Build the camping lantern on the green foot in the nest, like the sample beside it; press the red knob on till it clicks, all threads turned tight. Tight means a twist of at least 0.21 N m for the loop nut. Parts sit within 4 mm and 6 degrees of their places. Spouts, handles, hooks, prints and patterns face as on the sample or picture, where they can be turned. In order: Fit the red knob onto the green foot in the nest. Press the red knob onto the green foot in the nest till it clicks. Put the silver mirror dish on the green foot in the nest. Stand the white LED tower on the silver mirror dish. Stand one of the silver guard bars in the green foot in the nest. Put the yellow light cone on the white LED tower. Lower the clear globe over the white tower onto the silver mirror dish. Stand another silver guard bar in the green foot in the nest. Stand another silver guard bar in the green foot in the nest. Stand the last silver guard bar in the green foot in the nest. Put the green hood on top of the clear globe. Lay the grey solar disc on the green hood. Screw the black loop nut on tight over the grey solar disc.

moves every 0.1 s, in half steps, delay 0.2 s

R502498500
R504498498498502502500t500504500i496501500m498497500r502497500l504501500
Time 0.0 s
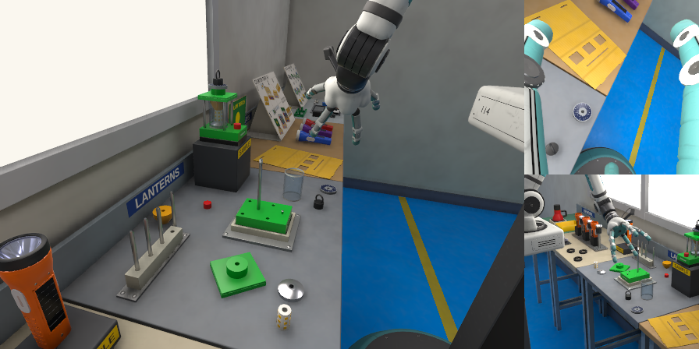C526 R553540434513558580587532463158t500410647i585472647m553573647r447573647l415472647e589413375

R507498495497508508500t500507500i493502500m496494500r504494500l507502500
R511498491495514512500t500510500i491503500m494492500r506492500l509503500
R514496485490518517500t500510500i491503500m494492500r506492500l509503500
R514496481488522521500t500508500i490503500m494492500r506492500l510503500
R514496477488524521500t500506500i490503500m494492500r506492500l510503500
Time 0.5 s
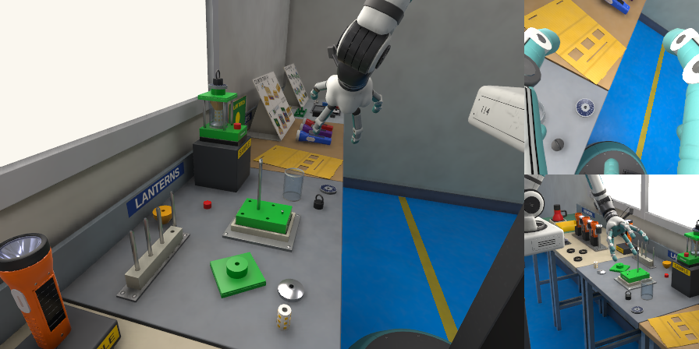C526 R555540431516563576580537453142t500421647i575475647m546564647r454564647l425475647e592411374

R511494477487524523500t500505500i490504500m494491500r506491500l510504500
R509494475487524523500t500506500i490504500m494491500r506491500l510504500
R507494475487526523500t500507500i490504500m494491500r506491500l510504500
R505496474487526523500t500507500i490503500m493491500r507491500l510503500
R503494474487524523500t500508500i489503500m493491500r507491500l511503500
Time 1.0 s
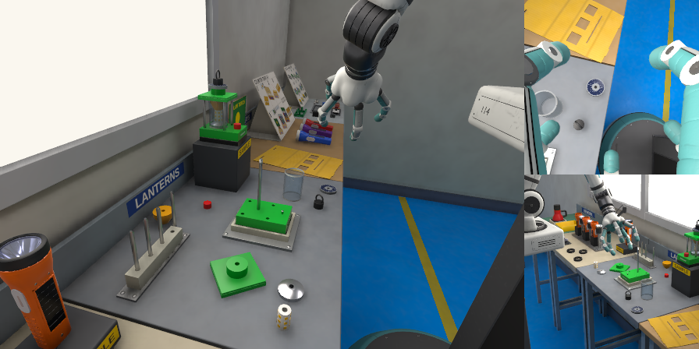C526 R557540424517575564557545432114t500431647i560481647m537551647r463551647l440481647e600407373

R501494474487524523500t500508500i489503500m493491500r507491500l511503500
R499492474486524523500t500509500i489504500m493491500r507491500l511504500
R497492474486524523500t500508500i489504500m493491500r507491500l511504500
R495492475487524523500t500509500i489504500m493490500r507490500l511504500
R493490475488524521500t500510500i489503500m493490500r507490500l511503500
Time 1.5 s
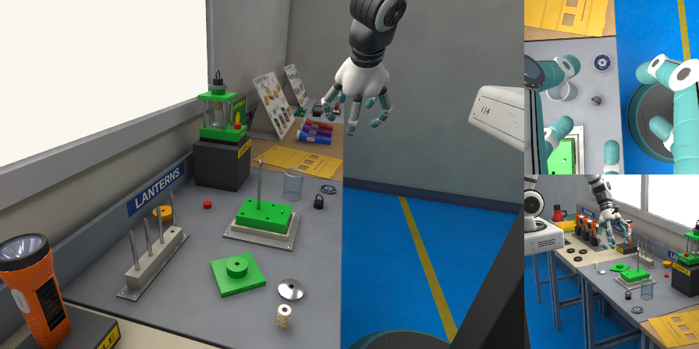C526 R557538416513586550529545416083t500444647i544486647m527538647r473538647l456486647e609404372

R491488473487524523500t500511500i489503500m493490500r507490500l511503500
R491488475487524523500t500511499i489504499m493491499r507491499l511504499
R489486475486524523500t500511499i494502499m496495499r504495499l506502499
R487484474486524523500t500511500i494502500m497495500r503495500l506502500
R486484476487524523500t500511500i495501500m498496500r502496500l505501500
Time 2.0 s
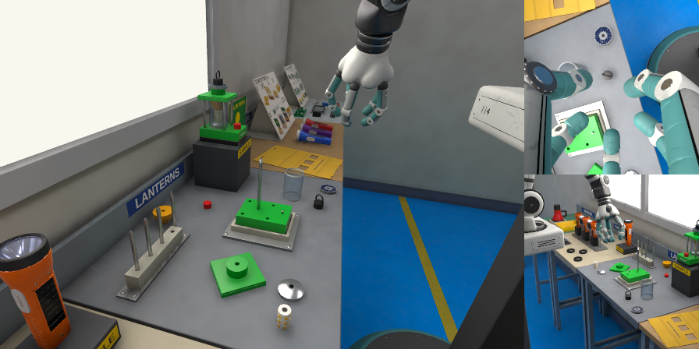C526 R554536408504593537500537407050t500461646i529491647m517524647r483524647l471491647e618402370

R486482476487524523500t500508500i499500500m500499500r500499500l501500500
R482480476486524523500t500509496i485505493m491487493r509487493l515505493
R482480478486524523500t500501500i499501500m499499500r501499500l501501500
R480478480486524523500t500500501i501500501m500501501r500501501l499500501
R480476480486524523500t500509497i490503495m493491495r507491495l510503495
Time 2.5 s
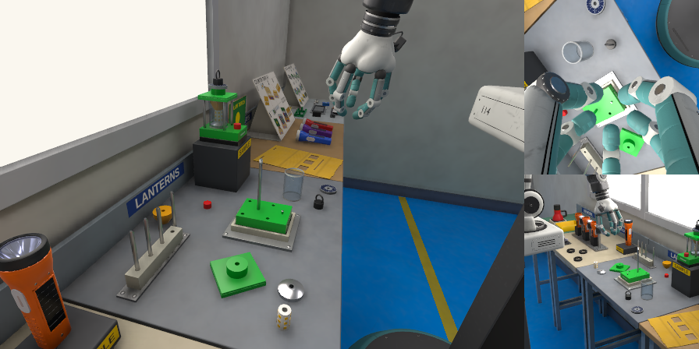C526 R548531400491596525471522407027t500474645i519494644m512516644r488516644l481494644e627401368

R480474482486522523500t500500501i503499501m502503501r498503501l497499501
R482474482486522523500t500501500i499500500m500501500r500501500l501500500
R480472484486524523500t500496503i508497504m505507504r495507504l492497504
R480470484486524523500t500499501m503504502r497504502
R479470486486522521500
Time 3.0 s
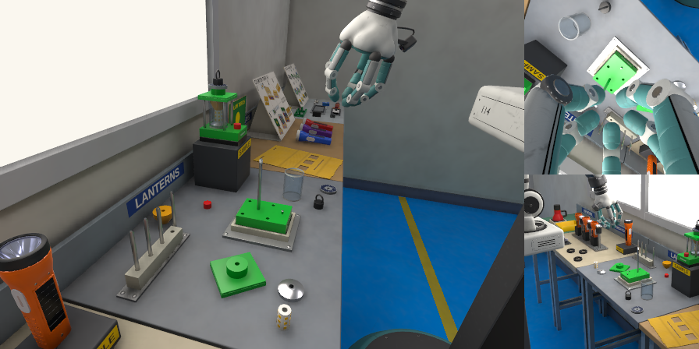C526 R542524394475595516448500415030t500475646i521493645m513518645r487518645l479493645e636401366

R481470488486520521500
R485474492488518517500
R490482495491512511500
R494490497495506508500
hold
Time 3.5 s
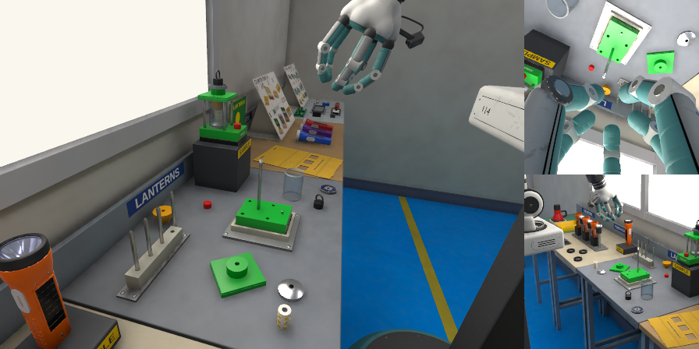C526 R537516390462592510435481426035t500475647i524492647m515521647r485521647l476492647e643402364

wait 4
R502498502
hold
hold
R502500502
R502504502
R502514502e500514500
R500528502e502532500
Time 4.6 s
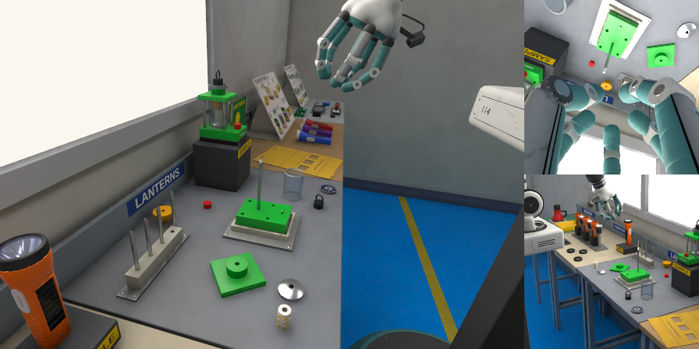C526 R537516390460591510435480427035t500475647i524492647m515521647r485521647l476492647e643402364

R500540502e500542500
R500548502e496542502
R502550502e494540501
R502544502e496540502
R502540500e500540500
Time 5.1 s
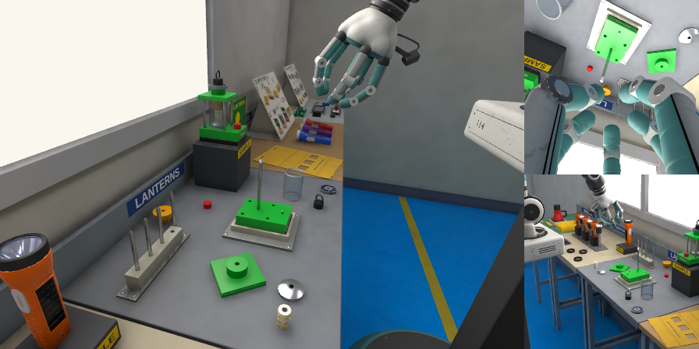C526 R537527391460591510435480427035t500475647i524492647m515521647r485521647l476492647e642412364

R502538500e502540500
R502536502e502540500
R500538502e500540500
R500540502e500540500
R502538502e500540500
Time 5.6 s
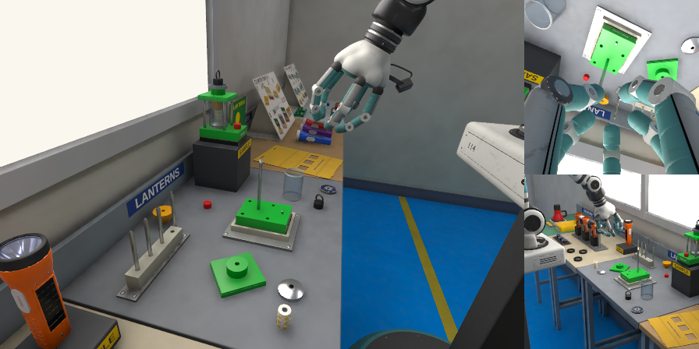C526 R537538391460591510435480427035t500475647i524492647m515521647r485521647l476492647e642423364

R502536502e502538500
R500532500e504540498
R500522500e508536497
Re506520499
hold
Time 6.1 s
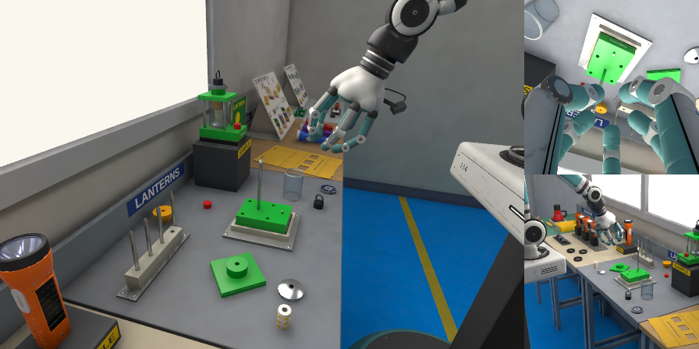C526 R537548390461591510435480427035t500475647i524492647m515521647r485521647l476492647e643434364

hold
hold
hold
R500482502498502500500
R495464506498506502500
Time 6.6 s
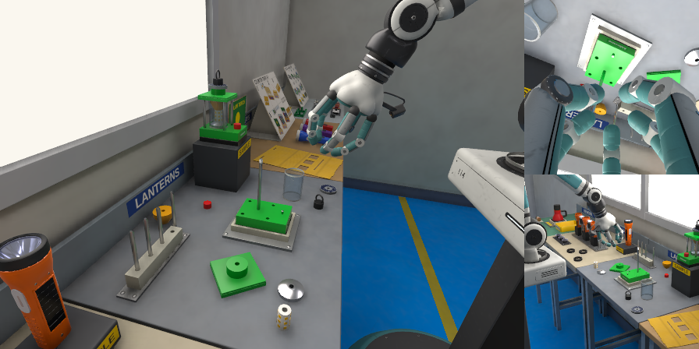C526 R537548390460591510435480427035t500475647i524492647m515521647r485521647l476492647e644435364

R472460513496514504500
R445470522492520503500
R420482534490524503500
R405492538489526505500
R401496540489528505500
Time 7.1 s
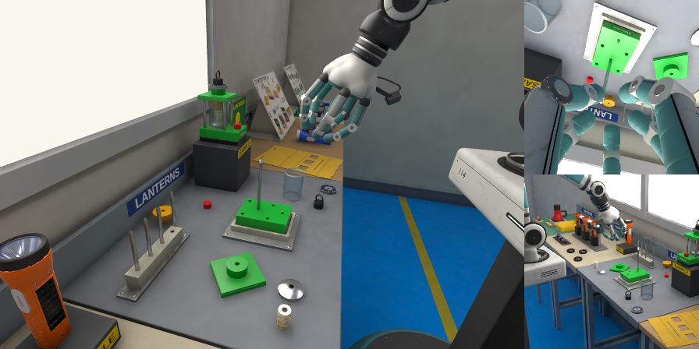C526 R528540394460591510427475436035t500475647i524492647m515521647r485521647l476492647e637434366

R403498540489528505500
R403502540489528507500
R405506538487530507500
R407514538487530505500
R409524539489528505500
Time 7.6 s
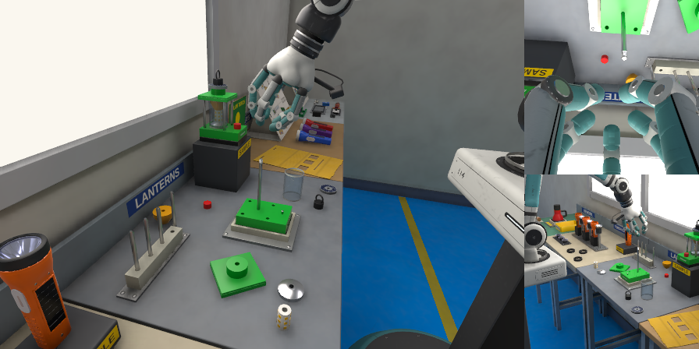C526 R500540404460591511414467461035t500475647i524492647m515521647r485521647l476492647e610437373

R414538535491524505500
R422552532491522505500
R437570525489524505500
R454586519489524505500
R470596513489524507500
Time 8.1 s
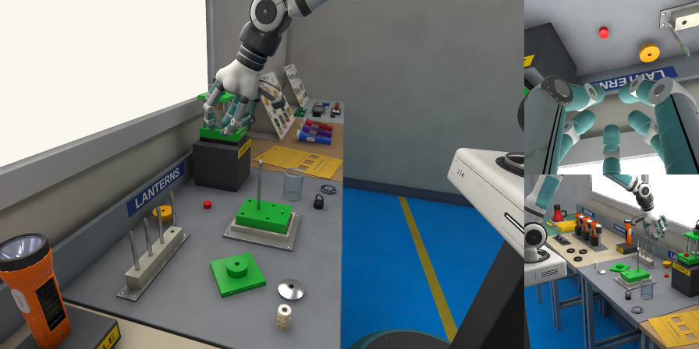C526 R476551413460591512409461488035t500475647i524492647m515521647r485521647l476492647e585448381

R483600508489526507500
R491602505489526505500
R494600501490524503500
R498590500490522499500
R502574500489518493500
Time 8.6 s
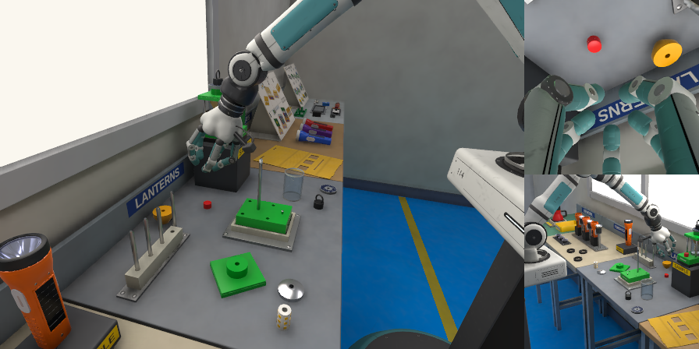C526 R469579416460591512410459515035t500475647i524492647m515521647r485521647l476492647e570461385

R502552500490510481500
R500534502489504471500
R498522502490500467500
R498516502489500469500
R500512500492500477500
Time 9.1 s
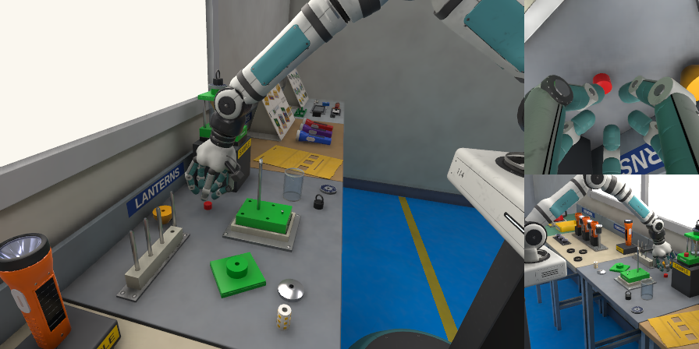C526 R469596416477597507407477528035t500475647i524492647m515521647r485521647l476492647e560475388

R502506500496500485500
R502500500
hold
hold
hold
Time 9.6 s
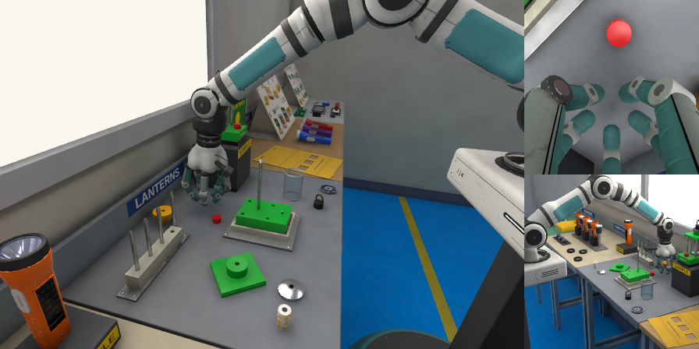C526 R469598416493600502405493529035t500475647i524492647m515521647r485521647l476492647e556481390

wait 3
R495498510500504498500
R486498521500512498500
R476502536502520498500
R467502547502526496500
R467502547502528496500
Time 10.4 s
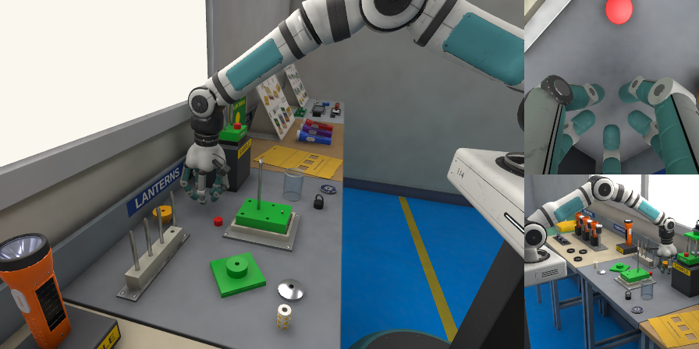C526 R466598419494600503407494535035t500475647i524492647m515521647r485521647l476492647e554487391

R472506539504524498500
R484516522502514500500
R495526510
R502524502
R502518500
